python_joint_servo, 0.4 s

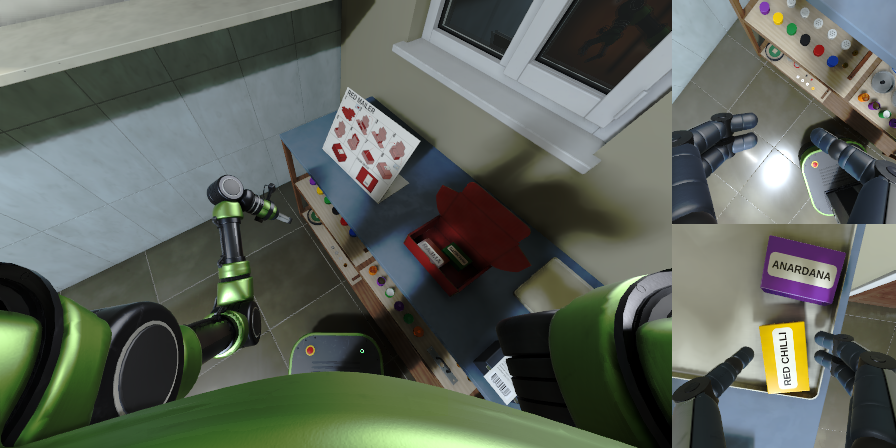R joints 89 35 52 37 -107 43, 181 -794 49, 18 -16 -97, -67 -74 0, 66, tips 0 -42 145, 12 41 146, -12 41 147. L joints 11 8 105 45 -112 66, 550 215 131, 36 -9 -93, -38 -92 -6, 52, tips 0 36 133, 12 -34 134, -12 -34 134. Torso joints 667. Base. Camera 99 -3 856, 50 1 -87, 1 -100 0
right.servo_j([1.551, 0.615, 0.899, 0.651, -1.870, 0.749])
right.gripper.move(0.066)
right.move_thumb(0.000, -0.042, 0.145)
right.move_index(0.012, 0.041, 0.146)
right.move_middle(-0.012, 0.041, 0.147)
left.servo_j([0.196, 0.148, 1.824, 0.791, -1.961, 1.148])
left.gripper.move(0.052)
left.move_thumb(0.000, 0.036, 0.133)
left.move_index(0.012, -0.034, 0.134)
left.move_middle(-0.012, -0.034, 0.134)
torso.move(0.667)
base.move(0.000, 0.000, 0.000)

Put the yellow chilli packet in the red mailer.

right.servo_j([1.552, 0.646, 0.776, 0.636, -1.805, 0.690])
right.move_index(0.012, 0.042, 0.146)
left.move_thumb(0.000, 0.035, 0.133)
left.move_index(0.012, -0.035, 0.134)
